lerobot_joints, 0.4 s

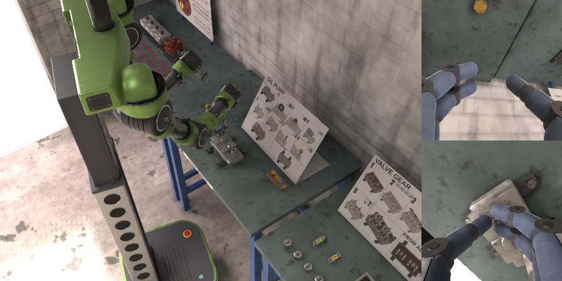R joints -46 29 53 35 -103 61, 393 191 943, 0 0 -100, 97 -23 0, 0, tips 0 -8 145, 12 8 146, -12 10 147. L joints 21 -14 125 -47 -87 -83, 399 445 1083, 39 27 -88, -44 89 8, 32, tips 0 25 145, 12 -24 147, -12 -24 147. Torso joints 820. Base. Camera 36 -1225 2517, 15 65 -75, 95 -30 -8
{"right_j1.pos": -46.0, "right_j2.pos": 28.9, "right_j3.pos": 53.1, "right_j4.pos": 34.6, "right_j5.pos": -102.5, "right_j6.pos": 61.0, "right_grip.pos": 0, "right_thumb_x.pos": 0.0, "right_thumb_y.pos": -8.4, "right_thumb_z.pos": 145.0, "right_index_x.pos": 11.5, "right_index_y.pos": 8.1, "right_index_z.pos": 146.3, "right_middle_x.pos": -11.5, "right_middle_y.pos": 10.0, "right_middle_z.pos": 146.6, "left_j1.pos": 20.7, "left_j2.pos": -13.8, "left_j3.pos": 124.7, "left_j4.pos": -46.8, "left_j5.pos": -87.1, "left_j6.pos": -83.2, "left_grip.pos": 25, "left_thumb_x.pos": 0.0, "left_thumb_y.pos": 24.9, "left_thumb_z.pos": 145.5, "left_index_x.pos": 11.5, "left_index_y.pos": -24.1, "left_index_z.pos": 147.0, "left_middle_x.pos": -11.5, "left_middle_y.pos": -24.2, "left_middle_z.pos": 146.8, "t1.pos": 819.6, "forward.pos": 0.0, "left.pos": 0.0, "turn_left.pos": 0.0}

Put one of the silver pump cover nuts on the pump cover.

{"right_j1.pos": -46.0, "right_j2.pos": 29.6, "right_j3.pos": 49.6, "right_j4.pos": 34.9, "right_j5.pos": -99.3, "right_j6.pos": 60.8, "right_grip.pos": 0, "right_thumb_x.pos": 0.0, "right_thumb_y.pos": -0.1, "right_thumb_z.pos": 141.5, "right_index_x.pos": 11.5, "right_index_y.pos": 1.9, "right_index_z.pos": 143.7, "right_middle_x.pos": -11.5, "right_middle_y.pos": 1.4, "right_middle_z.pos": 143.4, "left_j1.pos": 20.7, "left_j2.pos": -13.8, "left_j3.pos": 124.7, "left_j4.pos": -46.8, "left_j5.pos": -87.2, "left_j6.pos": -83.1, "left_grip.pos": 25, "left_thumb_x.pos": 0.0, "left_thumb_y.pos": 25.0, "left_thumb_z.pos": 145.4, "left_index_x.pos": 11.5, "left_index_y.pos": -23.5, "left_index_z.pos": 147.0, "left_middle_x.pos": -11.5, "left_middle_y.pos": -23.8, "left_middle_z.pos": 146.8, "t1.pos": 819.6, "forward.pos": 0.0, "left.pos": -0.1, "turn_left.pos": 0.0}
